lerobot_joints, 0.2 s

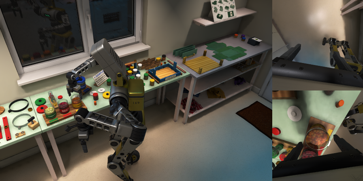R joints 86 53 -93 104 -94 84 -13, 438 -232 133, 0 0 -100, -91 42 0, 104. L joints 52 121 -30 126 -59 99 -162, 221 413 335, 0 0 -100, 0 -100 0, 110. Torso joints 412. Base. Camera -12 1186 1307, -4 -78 -62, -100 4 1
{"right_j1.pos": 86.2, "right_j2.pos": 52.5, "right_j3.pos": -93.4, "right_j4.pos": 104.5, "right_j5.pos": -93.8, "right_j6.pos": 84.2, "right_j7.pos": -13.0, "right_grip.pos": 95, "left_j1.pos": 51.8, "left_j2.pos": 121.2, "left_j3.pos": -29.5, "left_j4.pos": 126.2, "left_j5.pos": -59.2, "left_j6.pos": 98.8, "left_j7.pos": -162.4, "left_grip.pos": 100, "t1.pos": 411.8, "forward.pos": 0.0, "left.pos": 0.0, "turn_left.pos": 0.0}

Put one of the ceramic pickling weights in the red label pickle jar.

{"right_j1.pos": 90.2, "right_j2.pos": 55.3, "right_j3.pos": -94.6, "right_j4.pos": 106.5, "right_j5.pos": -91.1, "right_j6.pos": 85.5, "right_j7.pos": -10.8, "right_grip.pos": 95, "left_j1.pos": 51.7, "left_j2.pos": 121.2, "left_j3.pos": -29.1, "left_j4.pos": 126.0, "left_j5.pos": -59.0, "left_j6.pos": 99.0, "left_j7.pos": -162.4, "left_grip.pos": 100, "t1.pos": 410.4, "forward.pos": 0.0, "left.pos": 0.0, "turn_left.pos": 0.0}
